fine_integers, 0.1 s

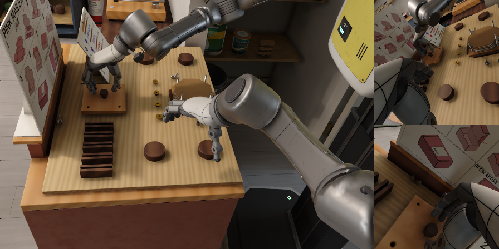R 747 -134 73, 0 0 -100, 99 12 0, 44, tips 14 20 134, 25 81 136, 7 80 135, -11 81 131. L 484 148 174, 3 -4 -100, -67 74 -5, 104, tips 7 26 126, 25 -127 125, 7 -128 126, -11 -129 122. Base. Camera 581 695 735, -10 -72 -69, -99 2 11
74706,-13429,7281,20822,23494,-35,4405,1358,2020,13411,2536,8053,13556,661,8039,13544,-1124,8141,13117,48362,14773,17414,-11172,29213,-680,10370,683,2593,12592,2510,-12702,12493,659,-12769,12576,-1091,-12861,12199,0,0,0

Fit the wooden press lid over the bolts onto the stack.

74679,-13380,6177,20832,23482,-23,4382,1331,2053,13408,2541,8058,13554,666,8072,13550,-1128,8091,13114,48340,14778,17426,-11171,29214,-686,10370,699,2590,12597,2512,-12705,12489,654,-12749,12619,-1090,-12864,12194,1,1,0
